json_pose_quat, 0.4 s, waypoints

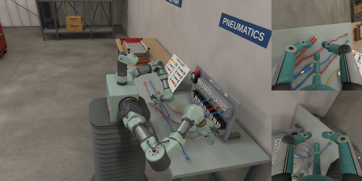R 450 -432 328, 61 0 -79, -79 0 -61, 32, tips 0 -24 146, 21 12 147, -20 12 147. L 360 325 60, -31 71 -63, -25 58 77, 31, tips 0 24 147, 20 -11 147, -20 -11 147. Base. Camera -152 -1137 1112, 20 83 -52, 98 -21 4
{"right": {"position": [0.450, -0.432, 0.328], "rotation": [0.230, -0.669, 0.669, -0.228], "gripper": 0.032, "thumb": [0.000, -0.024, 0.146], "index": [0.021, 0.012, 0.147], "middle": [-0.020, 0.012, 0.147]}, "left": {"position": [0.360, 0.325, 0.060], "rotation": [0.087, 0.184, -0.885, -0.419], "gripper": 0.031, "thumb": [0.000, 0.024, 0.147], "index": [0.020, -0.011, 0.147], "middle": [-0.020, -0.011, 0.147]}, "base": [0.000, 0.000, 0.000]}

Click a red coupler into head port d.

{"right": {"position": [0.450, -0.431, 0.328], "gripper": 0.031, "thumb": [0.000, -0.024, 0.147]}, "left": {"position": [0.344, 0.357, 0.028], "rotation": [0.089, 0.188, -0.886, -0.415], "index": [0.019, -0.011, 0.146], "middle": [-0.019, -0.011, 0.146]}}
